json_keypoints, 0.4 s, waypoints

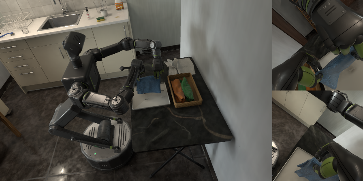R 417 6 166, 1 0 -100, 0 100 0, 9, tips 16 37 123, 23 61 125, 6 61 125, -10 43 56, -22 42 51. L 548 13 164, -1 1 -100, -1 100 1, 6, tips 17 -38 123, 24 -59 125, 6 -59 124, -10 -42 56, -22 -42 51. Base. Camera 527 -1086 1029, -10 74 -66, 99 0 -15
{"right": {"points": [416.3, 6.1, 285.6, 416.9, -8.2, 165.5, 417.0, 21.1, 165.6], "thumb": [15.5, 36.9, 122.8], "index": [23.2, 61.0, 124.7], "middle": [6.2, 61.4, 124.9], "ring": [-10.2, 42.8, 55.7], "little": [-21.9, 41.6, 51.0]}, "left": {"points": [548.3, 11.4, 284.2, 547.6, 26.0, 164.3, 547.9, -0.2, 164.0], "thumb": [16.9, -37.7, 122.9], "index": [23.7, -59.0, 125.2], "middle": [6.1, -59.0, 124.4], "ring": [-9.7, -42.5, 55.8], "little": [-22.0, -41.8, 50.8]}, "base": [0.0, 0.0, 0.000]}

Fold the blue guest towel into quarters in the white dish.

{"right": {"points": [416.1, 35.4, 269.8, 416.7, 25.5, 149.8, 416.3, 45.5, 149.9], "thumb": [16.1, 47.3, 119.0], "index": [22.4, 55.1, 122.8], "middle": [5.5, 54.4, 121.8], "ring": [-10.7, 42.6, 55.6], "little": [-21.5, 41.6, 51.0]}, "left": {"points": [549.3, 43.4, 268.6, 548.3, 54.5, 148.7, 548.8, 34.5, 148.5], "thumb": [16.1, -48.8, 118.9], "index": [22.6, -52.0, 123.0], "middle": [5.7, -54.0, 122.2], "ring": [-9.8, -42.7, 55.6], "little": [-21.6, -41.7, 51.2]}, "base": [0.1, 0.0, 0.000]}
